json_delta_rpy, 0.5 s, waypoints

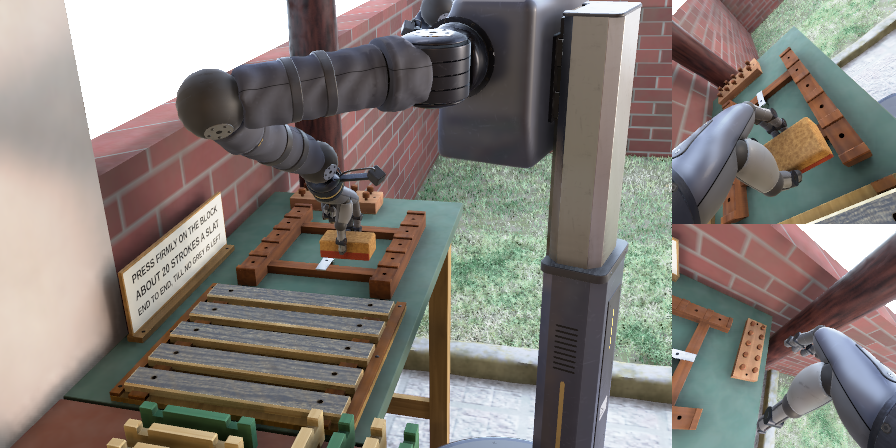R 409 -251 285, 0 0 -100, 100 0 0, 96, tips 15 -12 123, 21 106 124, 4 106 125, -13 107 122, -28 104 102. L 308 120 94, 0 0 -100, -29 96 0, 48, tips 14 -15 124, 24 -78 125, 7 -78 125, -10 -43 56, -22 -42 51. Base. Camera -423 1211 691, 52 -76 -39, -83 -55 -5

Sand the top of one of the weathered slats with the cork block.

{"right": {"position": {"x": 0.0, "y": -0.2, "z": -0.1}}, "left": {"position": {"x": -50.9, "y": 51.9, "z": -1.4}, "rotation": {"roll": 0.5, "pitch": -0.1, "yaw": -0.4}, "grip": 0.34, "thumb": {"thumb_x": 5.0, "thumb_y": -44.0, "thumb_z": -15.0}, "index": {"index_x": -2.4, "index_y": 22.5, "index_z": -5.1}, "middle": {"middle_x": -2.0, "middle_y": 23.0, "middle_z": -8.0}, "ring": {"ring_x": -0.1, "ring_y": 0.6, "ring_z": 0.2}, "little": {"little_x": 0.5, "little_y": 0.4, "little_z": 0.4}}}
